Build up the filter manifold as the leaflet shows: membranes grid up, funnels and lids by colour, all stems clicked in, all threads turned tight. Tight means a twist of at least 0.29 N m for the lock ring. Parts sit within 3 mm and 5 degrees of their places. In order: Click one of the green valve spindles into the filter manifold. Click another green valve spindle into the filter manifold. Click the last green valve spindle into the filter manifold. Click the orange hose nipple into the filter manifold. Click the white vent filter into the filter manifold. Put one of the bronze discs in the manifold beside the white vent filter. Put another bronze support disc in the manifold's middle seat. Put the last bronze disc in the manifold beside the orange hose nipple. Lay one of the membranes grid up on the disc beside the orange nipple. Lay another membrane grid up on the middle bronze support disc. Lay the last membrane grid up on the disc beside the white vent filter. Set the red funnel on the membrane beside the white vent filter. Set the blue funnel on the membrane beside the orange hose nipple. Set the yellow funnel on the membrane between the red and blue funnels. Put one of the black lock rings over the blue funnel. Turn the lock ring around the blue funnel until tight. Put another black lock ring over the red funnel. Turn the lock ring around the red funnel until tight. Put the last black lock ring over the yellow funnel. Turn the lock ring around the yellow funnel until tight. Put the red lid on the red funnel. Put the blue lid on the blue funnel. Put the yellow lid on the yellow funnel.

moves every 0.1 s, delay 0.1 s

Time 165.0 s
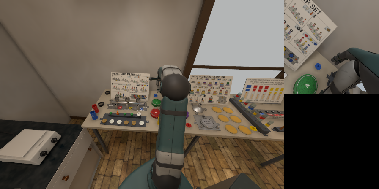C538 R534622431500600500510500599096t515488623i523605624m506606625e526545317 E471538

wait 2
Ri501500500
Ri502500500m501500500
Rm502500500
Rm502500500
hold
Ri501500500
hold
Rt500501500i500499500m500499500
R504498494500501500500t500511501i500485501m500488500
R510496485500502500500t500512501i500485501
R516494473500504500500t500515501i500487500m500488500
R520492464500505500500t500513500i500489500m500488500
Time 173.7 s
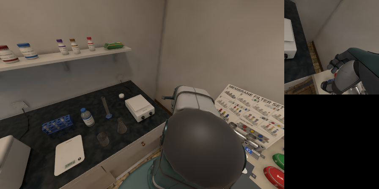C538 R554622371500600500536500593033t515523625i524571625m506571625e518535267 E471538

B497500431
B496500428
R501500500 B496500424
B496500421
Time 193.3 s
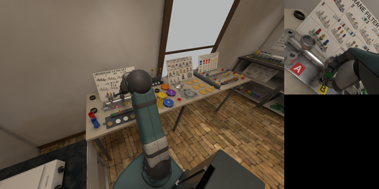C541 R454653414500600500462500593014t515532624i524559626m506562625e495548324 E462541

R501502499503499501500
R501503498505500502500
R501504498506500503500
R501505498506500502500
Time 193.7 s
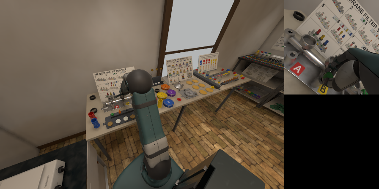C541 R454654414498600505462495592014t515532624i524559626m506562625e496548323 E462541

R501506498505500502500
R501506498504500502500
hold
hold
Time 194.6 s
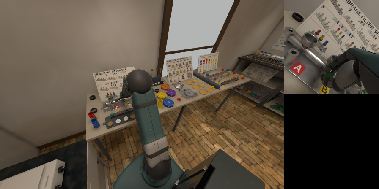C541 R454657414495599512462487592014t515531624i524559626m506562625e495548324 E462541

Rt500497500i499503500m500503500
Rt500496500i499504500m500504500
Rm500504500
Rt500499500
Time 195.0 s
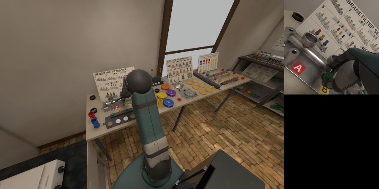C541 R454657414495599512462487592019t515529625i523562626m506563625e495548324 E462541

Rm500505501
Rm500505501
Rm500506501
R499499501t500498500i500505500m500509501
R500494499503500501500m500510501
R500489498506500502500t500506500i501493499m500504501
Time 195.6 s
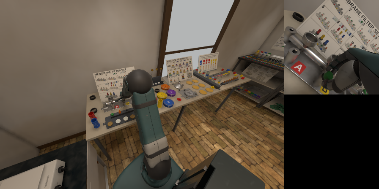C541 R454657413495599512462487592024t515527625i523566626m506566624e495548323 E462541

R500489498i501493500
R500495499501500501500i500493500m501500500
Rt500506500i500494500m500501500
Rt500505500i500493500
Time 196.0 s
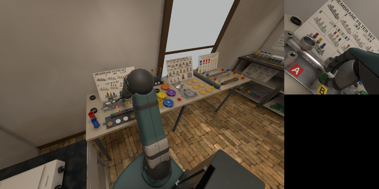C541 R454654413493598517463481591017t515533625i524560626m507570625e497546321 E462541

R499501501t500505500i500493500
R499504502t500505500i500494500
R499506503t500505500
R499507502t500505500
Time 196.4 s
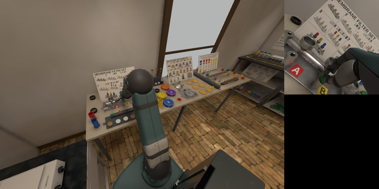C541 R454655413493598517462481591008t516539625i524552626m506571625e496547321 E462541

R500508501t500504498i499497498m500496499
R500510500t500508497i498493498m500494499
R500513501t501512495i498492497m500492498
R500515501i498491497
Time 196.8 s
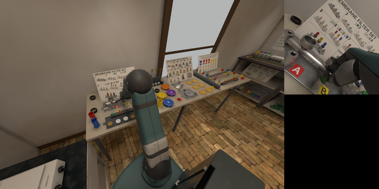C541 R454656414492598518463481591002t515541624i524551626m506566625e495547323 E462541

hold
hold
hold
R499503505
R499494505
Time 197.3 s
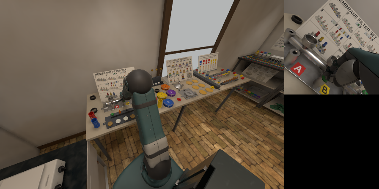C541 R454657414492598518463481591000t514544623i525548625m506562623e495548324 E462541

R499481504498500499500
R497474498496499498500
R488485480495496497500t502500499i499501500m500502500
R478502464494493497500t502486502i500513502m500506502
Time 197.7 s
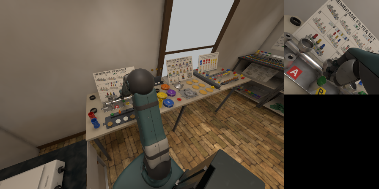C541 R453650413494599514462485591000t513547622i525547625m506562623e497545319 E462541

R473511455494491497500t502477502i500521501m500509502
R472512453494490497500t502478502
R472512454494490497500i499514499
R473513456495491497500
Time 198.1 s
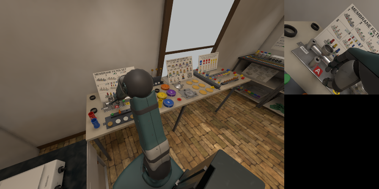C541 R444653395498600505450494587025t515528624i524565626m506570625e495543313 E462541

R477512463496492498500
R483510472498494500500i500501500
R490506484
R495502494500499500500
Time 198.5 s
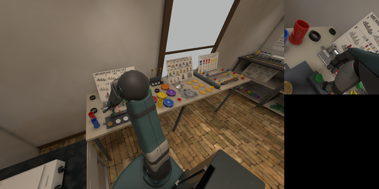C541 R435658380500600500440500580034t515522624i524571625m506571625e491542310 E462541

hold
R499500500500500500500
hold
hold
R500507500t500502500i500499500m500499500
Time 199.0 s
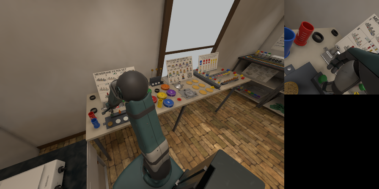C541 R434659379500600500440500580035t515522624i524571625m506571625e491542309 E462541

R500514500t500508499i500496500m500496499
R500517500t500503500i500499500m500498500
R500514500t500509498i500496499m500495499
R501508500t500498500i500499500m500500501
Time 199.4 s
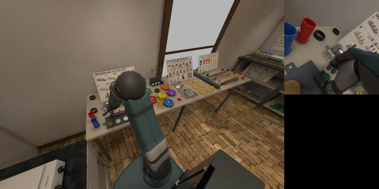C541 R434663379500600500440500580027t516527624i524569625m506569625e489544312 E462541

R500503500i500500501m500501500
Ri500501500
Rt500502501i500495500m500495500
Ri500494500m500495500
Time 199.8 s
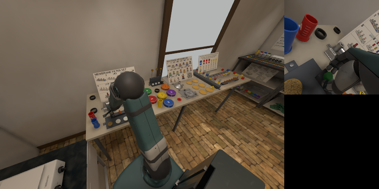C541 R434666379500600500440500580028t515525624i524569626m506569625e488545313 E462541

Rt500504500m500495500
Rt500505500i500495500m500495500
Ri500494500m500495500
Rt500504500i500494500m500498500
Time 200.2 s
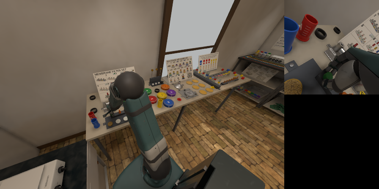C541 R434666379500600500440500580018t516529624i524562626m506563625e488545313 E462541

Rt500501499i500499499
Rt500508498i499497498m500496498
Rt501514496i499494498m500493497
Rt501518494i498492497m500491496
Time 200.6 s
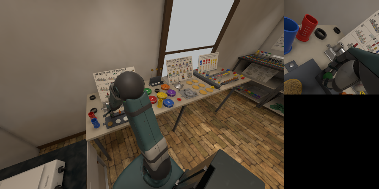C541 R434665379500600500440500580016t516530624i524560625m506562626e488545313 E462541

hold
Ri498491497m499490496
Rt501516495
hold
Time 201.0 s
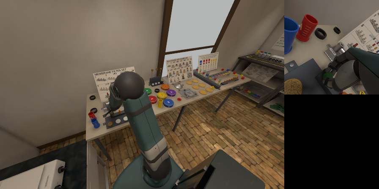C541 R434666379500600500440500580013t516532624i524559625m506562625e488545313 E462541

hold
R500486500
R500471502
R499459509500501500500
